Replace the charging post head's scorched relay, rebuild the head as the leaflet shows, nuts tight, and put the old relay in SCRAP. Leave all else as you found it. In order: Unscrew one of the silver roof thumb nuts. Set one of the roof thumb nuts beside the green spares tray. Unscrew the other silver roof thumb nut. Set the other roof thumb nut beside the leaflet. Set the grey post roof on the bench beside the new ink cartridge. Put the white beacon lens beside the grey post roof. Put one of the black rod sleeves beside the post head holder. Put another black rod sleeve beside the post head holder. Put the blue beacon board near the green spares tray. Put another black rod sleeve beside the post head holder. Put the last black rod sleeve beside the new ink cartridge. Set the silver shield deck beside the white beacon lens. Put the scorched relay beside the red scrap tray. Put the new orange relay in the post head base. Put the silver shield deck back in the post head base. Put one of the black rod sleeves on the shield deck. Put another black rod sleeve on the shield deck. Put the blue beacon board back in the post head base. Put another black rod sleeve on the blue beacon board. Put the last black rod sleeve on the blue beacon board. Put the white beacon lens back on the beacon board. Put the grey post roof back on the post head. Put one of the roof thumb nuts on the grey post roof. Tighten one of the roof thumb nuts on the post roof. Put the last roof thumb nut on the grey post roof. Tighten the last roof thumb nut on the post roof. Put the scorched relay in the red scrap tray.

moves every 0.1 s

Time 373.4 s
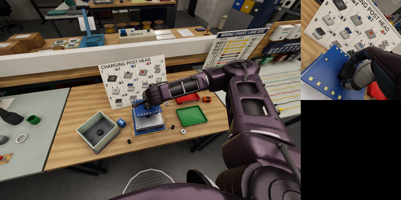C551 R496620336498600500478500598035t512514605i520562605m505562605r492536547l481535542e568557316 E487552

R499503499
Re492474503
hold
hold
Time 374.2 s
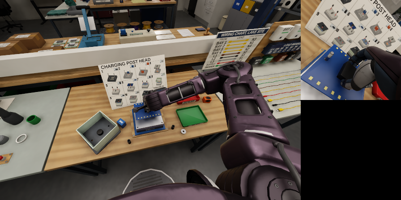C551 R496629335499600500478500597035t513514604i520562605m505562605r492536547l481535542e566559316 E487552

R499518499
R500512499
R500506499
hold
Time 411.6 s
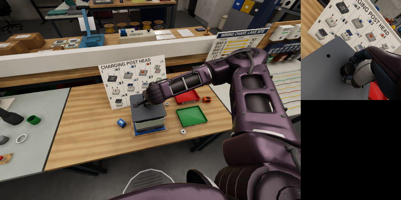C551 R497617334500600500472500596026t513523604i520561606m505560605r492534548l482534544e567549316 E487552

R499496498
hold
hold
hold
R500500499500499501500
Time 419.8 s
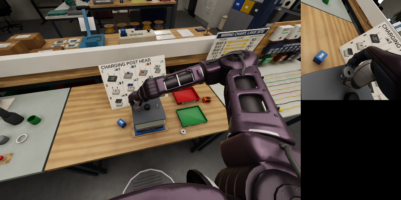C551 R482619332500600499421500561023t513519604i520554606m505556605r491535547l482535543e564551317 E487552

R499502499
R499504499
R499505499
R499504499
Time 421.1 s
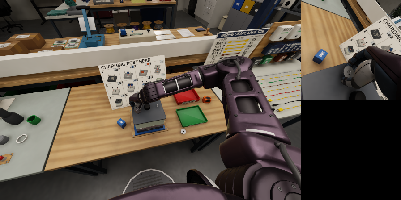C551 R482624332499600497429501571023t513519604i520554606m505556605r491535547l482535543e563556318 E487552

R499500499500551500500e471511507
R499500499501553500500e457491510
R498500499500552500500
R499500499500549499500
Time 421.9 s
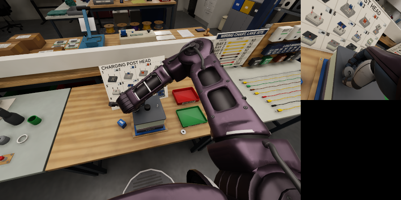C551 R482625333497600500525501597023t511520604i520554606m505556605r491535547l482535543e534545321 E487552

Rt504513497r500501500
hold
R498500499
hold
R498500498
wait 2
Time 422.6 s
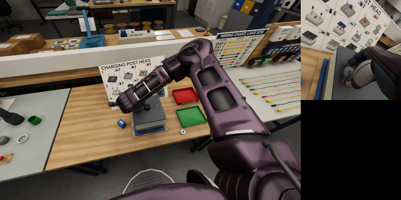C551 R482625333497600500525501597023t512520604i520554606m505556605r492536547l482535543e533545321 E487552

R498501498t502507499i499496499m500497499e495498499
Rt501500500i500500501m500499500e495495499
Rt500498500i500502500m500502500e493493498
R499500499500497500500t500496500i500504500m500504500
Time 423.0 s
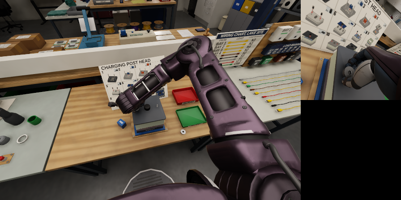C551 R482625332497600500525501597025t512519604i520555607m505558605r492536547l482535543e532543320 E487552

R499499498500478498500t500491500i500512499m500509500r500500501l500500501e509489499
R500498498501457497500t500494500i500512499m500509500r500497503l500499503
R501499496501447498500t501497500i500508499m500505500r500498505e547503501
R500499497500448500500i500502500r500499503l500498504e557516500
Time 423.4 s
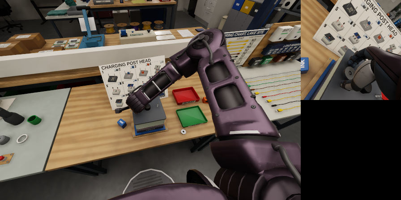C551 R482624332500600500483500599041t512512604i520566606m505566605r492534549l482534545e542541320 E487552

R493498503500467501500i500499500r500500502l500500503e531514499
R485498507r500500502
R482499508500498500500l501500501
R485499508r500500502l500500501
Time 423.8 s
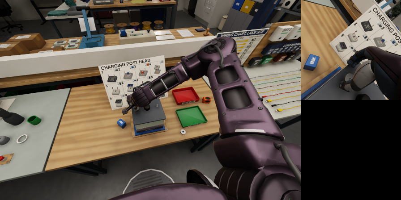C551 R477624333500600500446500584044t513510605i520566605m505566605r492534552l481534548e547544320 E487552

R491499511t499504500r500500502
R497500513t498505500l500500501
R503500513r500500502
R507500512t495505500
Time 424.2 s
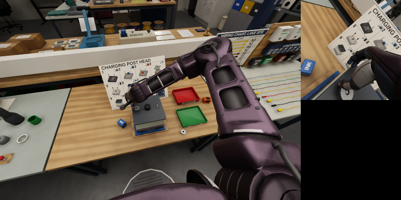C551 R475624338500600500446500584042t517511605i520566605m505566605r492534554l482534549e546544321 E487552

R512500509t492504499
R515500504t490501499
R516501498t490497499
R514501492t493493500
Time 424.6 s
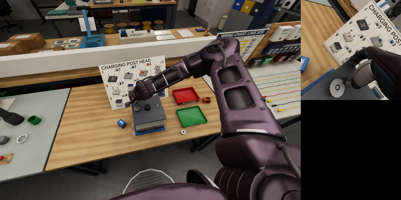C551 R480624341500600500446500584032t511521603i520566605m505566605r492534555l482534549e551544320 E487552

R509501487t496491501
R503500485t500491501e503499499
R497500485t502493501e497499500
R493500487t504495501
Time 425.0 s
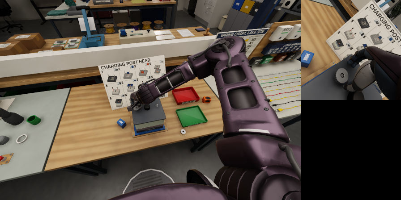C551 R482624336500600500446500584042t506511604i520566605m505566605r492534555l482534549e552543320 E487552

R494499492t505498501
Rt506501500
Rt504502500
Rt504503500
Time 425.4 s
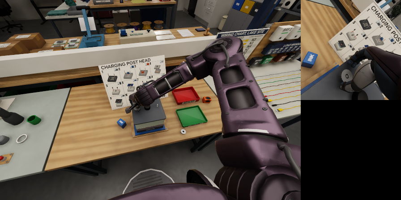C551 R481623334500600500446500584045t511508604i520566605m505566605r492534555l482534549e551544320 E487552

R499500499t503504500
Rt503505500
R496500499t502505500
R490500499t502506500
R486499501t502507500
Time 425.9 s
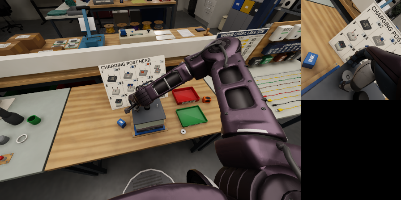C551 R479624334500600500446500584045t514509605i520566605m505566605r492534555l482534549e549544320 E487552

R487499504
R490499508t500509499
R494500511t498509499
R499500512t497507499
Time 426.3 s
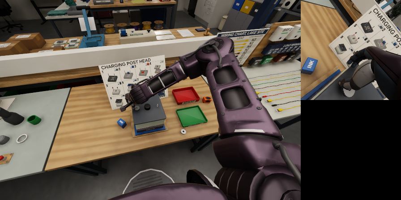C551 R475624336500600500446500584041t517513605i520566605m505566605r492534555l482534549e546544321 E487552

R504500512501500500500t495505499
R509500510t494501500
R512500506t493499500e509497499
R513500500t492495501e509497499
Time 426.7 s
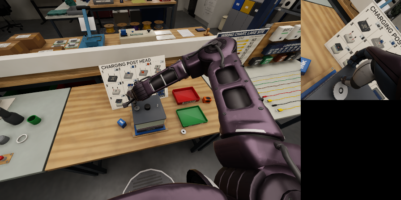C551 R478624341500600500446500584032t516522603i520566605m505566605r492534555l482534549e549544320 E487552

R513501495t493492501
R511501490t495490501
R506501486t497487501
R500501485t501486501
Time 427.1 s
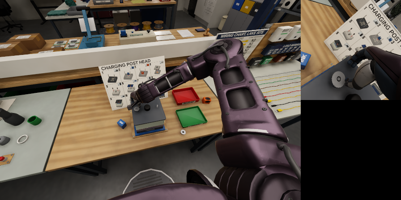C551 R482625338500600500446499584034t506520603i520566605m505566605r492534555l482534549e552545319 E487552

R495500485t504487501
R490500488t506491501
R487500492t508496501
R487500498t507501501
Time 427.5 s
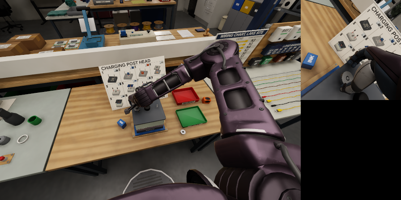C551 R479625334500600500446500584049t510505604i520566605m505566605r492534555l482534549e549546320 E487552

R489500503t505504500
R492500507t502506500e490496500
R495500510t500508500e493496500
R498499512t498509500e499499500
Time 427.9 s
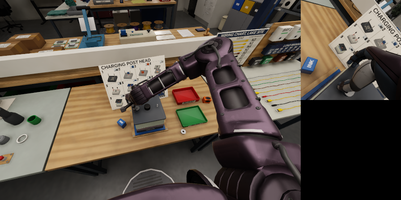C551 R475624337500600500446500584048t517505605i520566605m505566605r492534555l482534549e546544321 E487552

R503499512t496510500
R508500510t493510499
R513500507t490507499
R515500502t488502499
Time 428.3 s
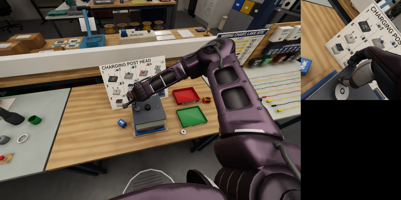C551 R478624341500600500446500584033t520521604i520566605m505566605r492534555l482534549e549545320 E487552

R514501496t488496500
R511501491t490492501
R507501487t494489501
R501501485t498486501
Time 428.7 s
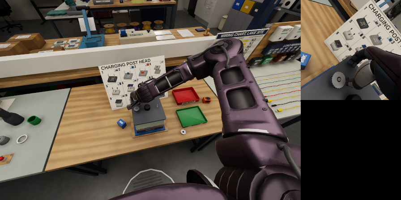C551 R482624338500600500446499584032t506522603i520566605m505566605r492534555l482534549e552545320 E487552

R496501485t502486501
R491500488t505490501
R487500492t508494501e488499502
R486500497t509500501
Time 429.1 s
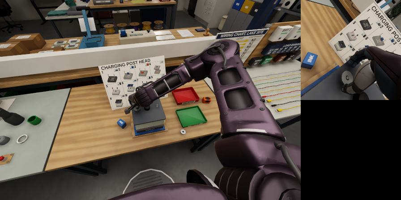C551 R479625334500600500446500584048t507505604i520566605m505566605r492534555l482534549e549546320 E487552

R487500503t508504501
R491500507t505506501
R495499510t502508501
R499499512t500509500
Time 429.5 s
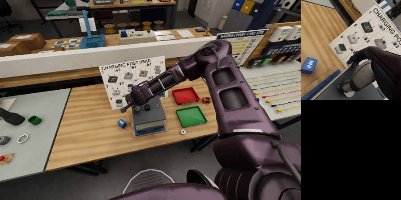C551 R475625337500600500446500584047t517507605i520566605m505566605r492534555l482534549e546546321 E487552

R504500512t497509500
R509500510t494509499
R513500507
R514501501t489501500
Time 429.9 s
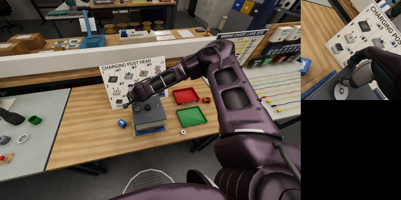C551 R478625341500600500446500584033t520520604i520566605m505566605r492534555l482534549e549546321 E487552

R514501495t488496500
R511501490t489491501
R507501486t492487501e505499499
R502501485t497485501
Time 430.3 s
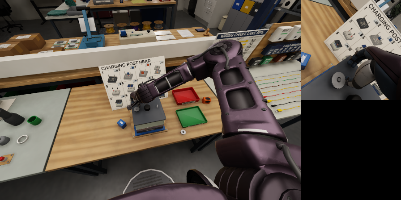C551 R482625338499600501446499584031t506522603i520566605m505566605r492534555l482534549e552545319 E487552

R496501485t502486501
R493501488t505490501
Rt508495501
Rt508499501
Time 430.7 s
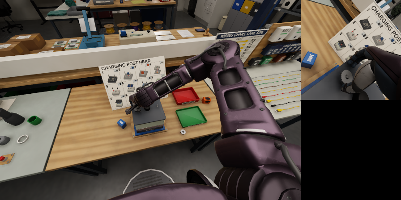C551 R480626335500600500446499584047t508506604i520566605m505566605r492534555l482534549e551546320 E487552

Rt506502501
R500499499t505504500
Rt503505500
Rt502506500
R499499500t501506500
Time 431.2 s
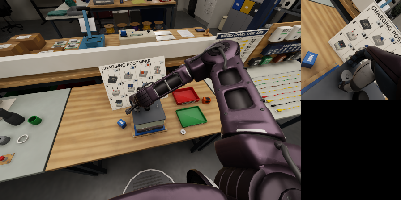C551 R480625335500600500446500584045t515508605i520566605m505566605r492534555l482534549e551546320 E487552

Rt500507500
Rt500508500
Rt499508499
Rt499509499
Rt498509499
R494499500t498510499
R489499500t498510499
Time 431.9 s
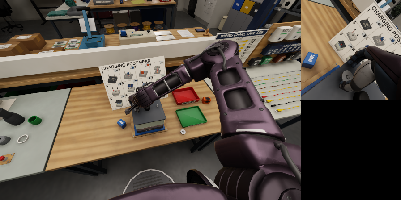C551 R479625334500600500446500584045t512509604i520566605m505566605r492534555l482534549e550546321 E487552

R486499503t499511499
R486499507t501513499
R490499511t500514499
R496500514t498513498
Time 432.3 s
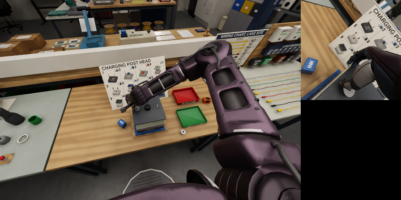C551 R475625337500600500446500584036t516517604i520566605m505566605r492534555l482534549e547546321 E487552

R503500514t496509499
R507500511t496503499e504496499
R509500505t498497501
R510499501t499493501
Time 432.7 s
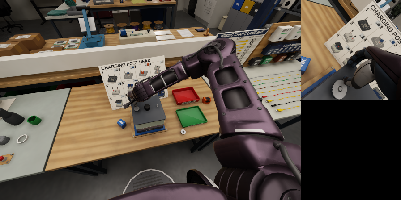C551 R478625341500600500446500584030t512523603i520566605m505566605r492534555l482534549e548545320 E487552

R510499497t500491501
R510500493t500489501
R507501488t501487501
R503501485t502485502
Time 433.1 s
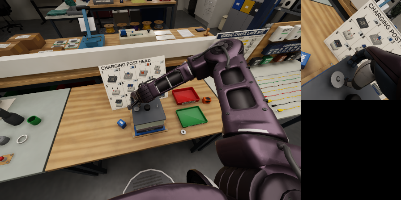C551 R482625339500600501446499584034t509520603i520566605m505566605r492534555l482534549e552545319 E487552

R497500484t504484502
R491500485t506487501
R487500490t508494500
R486500495t505499500
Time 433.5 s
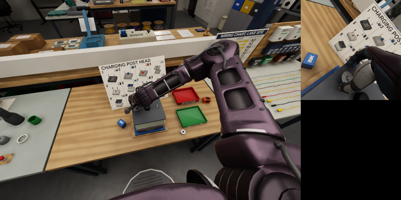C551 R479625335500600500446500584049t514505605i520566605m505566605r492534555l482534549e551546320 E487552

R488500501t500506500
R490500505t498508500e489497501
R493500509
R496499511t497509500
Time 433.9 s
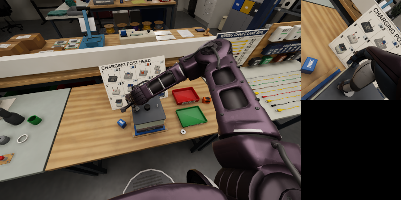C551 R475625337500600500446500584048t517506605i520566605m505566605r492534555l482534549e546546321 E487552

R501499513t495510499
R506500512t493510499
R511500510t490510499
R515501505t488505499
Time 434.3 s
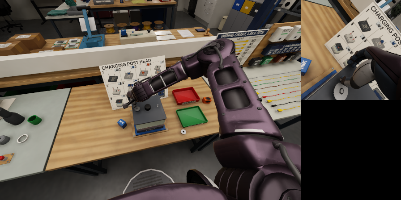C551 R478625341500600500446500584032t516521604i520566605m505566605r492534555l482534549e548545320 E487552

R515501498t489498500
R512500493t492494500
R508500488t496492501
R504500486t500491501
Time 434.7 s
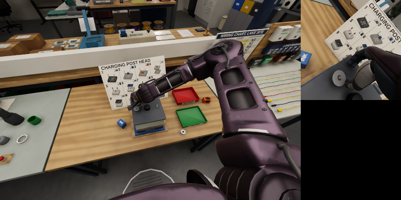C551 R482625338500600500446499584036t506517603i520566605m505566605r492534555l482534549e552546320 E487552

R498500486t502492501
R493500488t504494501e493499501
R494500492t506497501
Rt507500501
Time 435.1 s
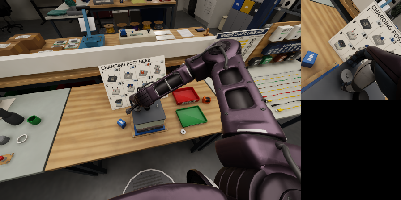C551 R481625334500600500446500584045t509509604i520566605m505566605r492534555l482534549e551545320 E487552

R499499499t506502500
Rt505503500
R498499499t504504500
R493499499t503505500
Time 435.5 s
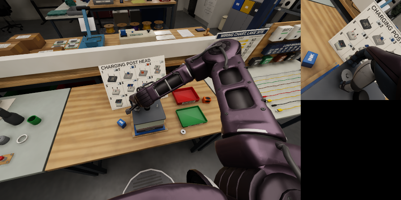C551 R480625334500600500446500584045t513509605i520566605m505566605r492534555l482534549e551545320 E487552

R488499500
R487500503t502506500
R488500506t501508500
R491500510t500509499
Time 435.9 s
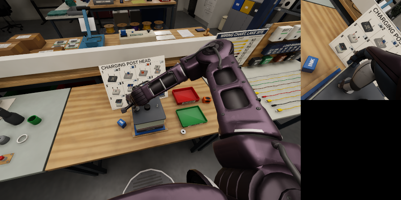C551 R476625335500600500446500584045t516508605i520566605m505566605r492534555l482534549e547546321 E487552

R496499512t498510499
R502500512t496508499
R507500511t495504500
R511500507t492501500
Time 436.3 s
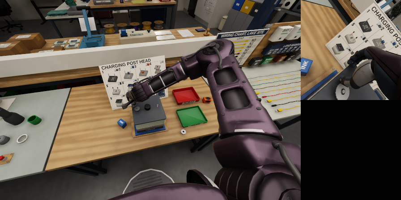C551 R477624341500600500446500584033t517520604i520566605m505566605r492534555l482534549e548546321 E487552

R513500503t492498500
R512501497t493494500
R511501492t494491500e509498498
R509501488t496489501
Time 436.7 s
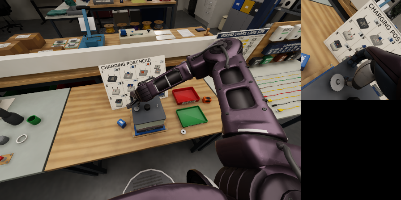C551 R481624340500600501446499584031t508522603i520566605m505566605r492534555l482534549e552544320 E487552

R505500485t499486501
R498500484t502487502
R492500486t505491501
R488500491t505496501
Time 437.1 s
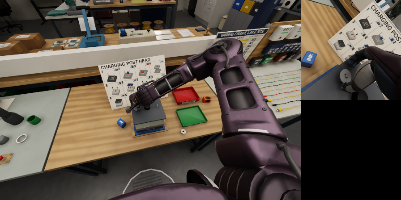C551 R480624334500600500446500584046t509507605i520566605m505566605r492534555l482534549e552545320 E487552

R486500496t505499500
R487500501t504502500
R488500505t503505500
R492500510t501506500
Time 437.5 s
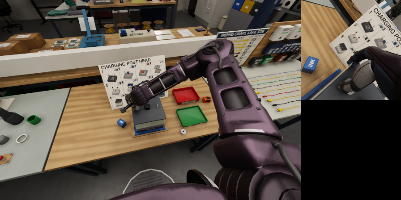C551 R475624336500600500446500584047t515507605i520566605m505566605r492534555l482534549e547546321 E487552

R496499513t500507500e495495500
R502499513t498507500e500497500
R507500513t495508499e505499500
R512500509t492507499
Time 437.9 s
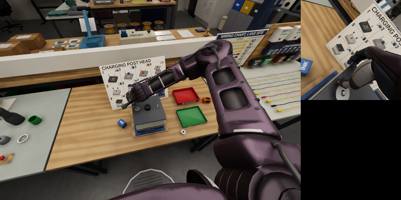C551 R476626341500600500446500584038t520516604i520566605m505566605r492534555l482534549e547546321 E487552

R515501504t489503499
R515501497t490498500
R514500492t492494501
R509500487t495492501
